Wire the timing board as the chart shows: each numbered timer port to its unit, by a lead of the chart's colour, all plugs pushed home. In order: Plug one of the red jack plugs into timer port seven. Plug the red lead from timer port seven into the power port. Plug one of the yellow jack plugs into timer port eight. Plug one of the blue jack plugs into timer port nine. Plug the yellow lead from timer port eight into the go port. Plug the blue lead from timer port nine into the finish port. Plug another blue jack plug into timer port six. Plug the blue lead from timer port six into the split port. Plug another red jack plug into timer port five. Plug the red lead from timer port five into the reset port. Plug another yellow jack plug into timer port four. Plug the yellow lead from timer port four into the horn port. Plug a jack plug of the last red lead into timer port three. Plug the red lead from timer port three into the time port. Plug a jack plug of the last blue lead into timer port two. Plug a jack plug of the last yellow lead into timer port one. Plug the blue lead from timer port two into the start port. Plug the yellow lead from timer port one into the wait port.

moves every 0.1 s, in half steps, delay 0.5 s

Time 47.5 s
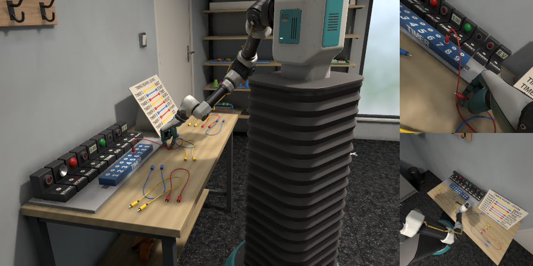C520 R459640601497599486401500516001t515535625i516557626m506545563r490542556l478542551e552554628

R500498497t500496500i499504500
Rt500491499i499510499m500500502r500499502l500499501
Ri499510499m500498504r500499504l500498504
Rt500496500i499506500m500497505l501498506
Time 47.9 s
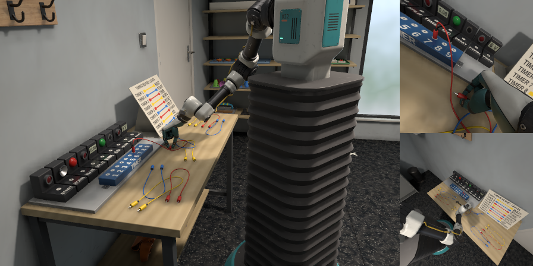C520 R461641603497599487403500526002t515534625i516557626m506545563r490542556l478542551e552554628

Ri500502500m500499506r500499506l500499504
R499492498i500499500l500500502
R499480498m500500503r500499504l500500502
R499466498m500500502r500500502
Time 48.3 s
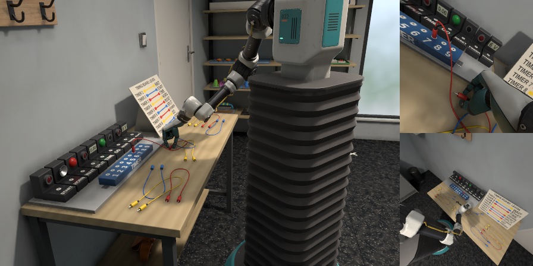C520 R461641603497599487403500526008t515530625i515562626m506545564r490542556l478542551e552554628

R502452499m500500502r500500502
R502448499m500500502l501500501
R500458497
R500472497m500501502
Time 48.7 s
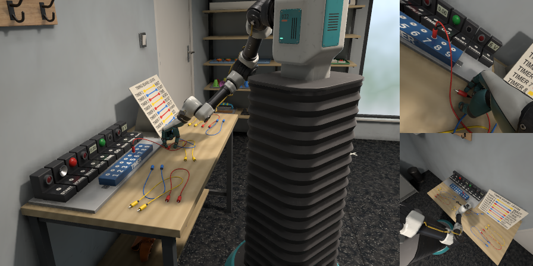C520 R460640603497599487403500526015t515526625i515568625m507543570r490540563l478540556e552553629

R500486497l500499501
R499494498
hold
hold
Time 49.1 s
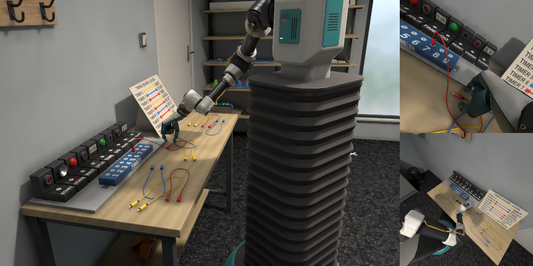C520 R461632603496599487403500526014t515526625i515568625m507543572r490540565l478540558e550546635

hold
hold
Rt500497500i500505501
R500498497t500486502i499517502
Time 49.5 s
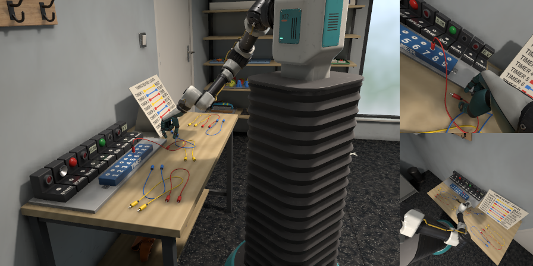C520 R461629603497599487403500526015t515526625i515567625m507543574r490540566l478539559e548542638

Rt500473501i500529500
Rt500468499i500530498
Rt501475496i501521496
hold
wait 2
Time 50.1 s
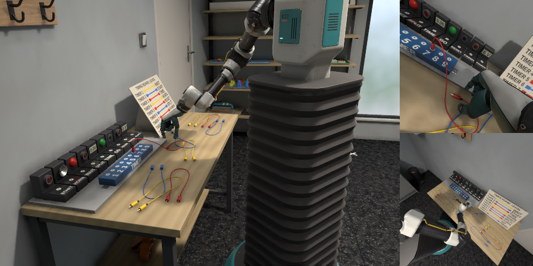C520 R461629603497599487403500526029t515518626i514579627m507544574r490540566l478539559e548542638

hold
hold
hold
hold
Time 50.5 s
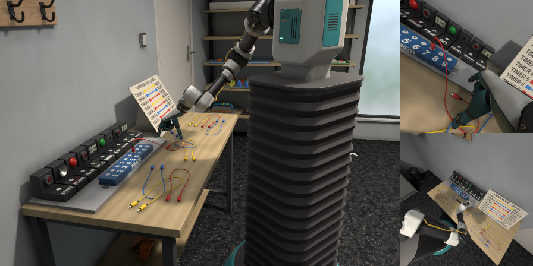C520 R461629603497599487403500526071t516488623i515605623m507544574r490540566l478539559e548542638

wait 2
R498490491498500501500
R495482484497500502500t500511502i500490502
R492474466494502502500t500517500i500481496
R485470448490502503500t500517496
R478470426484502505500t499513491i500485485
R475474411481504505500t500512484i501488486
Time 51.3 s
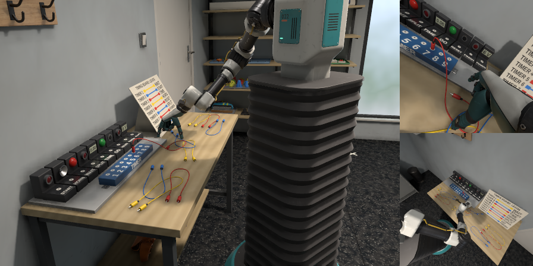C520 R460628603496599486403500526072t515487623i515605623m507544574r490540566l478539559e548541638

R472474401479504506500t501512487i502489490
R473476402479504506500t501513492i501490497
R476480410482504506500t501510497i501495500
R480484425484502505500t501510499i500495500
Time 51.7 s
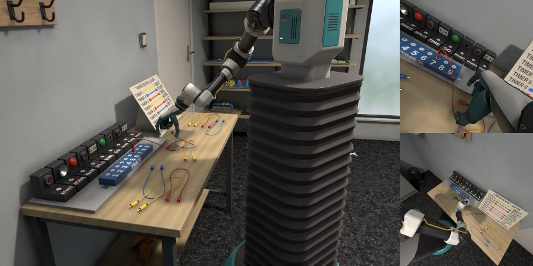C520 R457623592493597479404499527042t515507619i515584618m507544574r490540566l478539559e547544636

R484488447488502504500t500503500i500499500
R490490467492500503500t499497500i500497499m500500499r500500499l501500499
R497494482t500498500i500497500m499500500r500500501l501500500
Rt501502500
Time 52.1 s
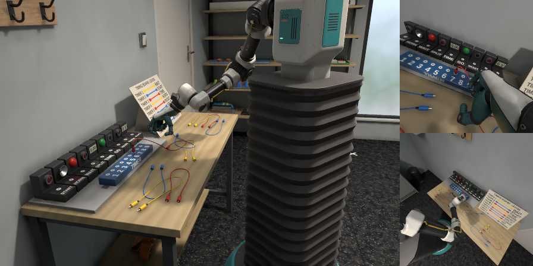C520 R452618574489593466405500530022t516521607i517571608m507544574r490540566l478539559e548555626

Rr500500501l500500501
Rt500501499i500498499
Rt500502500i500499500
R500496497t500501499i501498499r500500499
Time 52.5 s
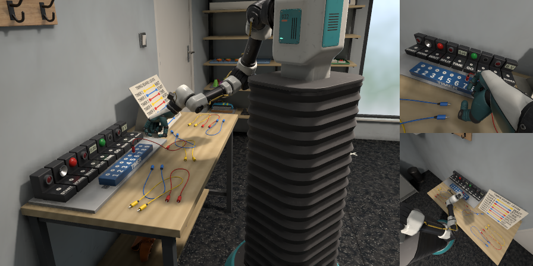C520 R449616563486590459405500531017t516524607i517567607m506544574r490540566l479539559e549563616

Rt500504499i501495499m501500497r500500497l500500498e495502509
R499496498t500501500i499500500m501500500r500500499l500501500e491508517
Ri499502501m500500501r500500501l500500501e487512523
Rl500500501e484510528
Ri500501500e483508531
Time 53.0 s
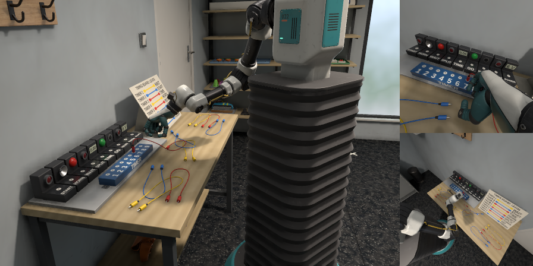C520 R449616563486590459405499531012t517528606i518566608m506543574r490540566l479539560e549563616

Re478506534
R500494497e475502537
Re471498538
Re468490537
